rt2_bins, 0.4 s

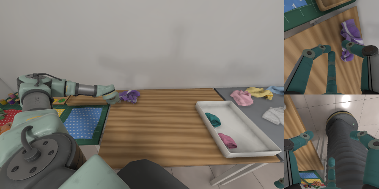R 377 -258 1000, -10 14 -98, -99 -6 10, 89, tips 0 -53 147, 46 26 146, -46 26 147. L 442 577 901, 41 43 -80, 54 60 59, 20, tips 0 34 147, 8 -5 147, -8 -5 146. Base. Head 37 39. Camera 93 53 1444, 62 47 -63, 61 -80 0

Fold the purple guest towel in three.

0 128 128 128 128 128 128 93 128 128 128 128 128 128 128 128 128 143 159 114 139 120 87 219 128 128 128 128 128 128 128 128 128 128 128 128 128 128
